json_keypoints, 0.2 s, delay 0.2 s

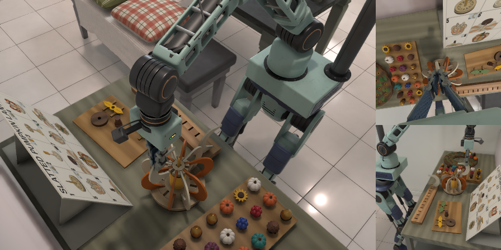R 623 33 243, 0 0 -100, 9 -100 0, 4. Base. Camera 888 368 939, -45 -42 -79, -73 68 6
{"arm": {"points": [623.9, 33.7, 363.0, 622.3, 45.4, 243.0, 624.4, 21.4, 243.1]}, "base": [0.0, 0.0, 0.000]}

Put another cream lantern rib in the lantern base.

{"arm": {"points": [622.5, 33.9, 283.7, 622.1, 43.7, 163.7, 623.8, 23.8, 163.7]}}
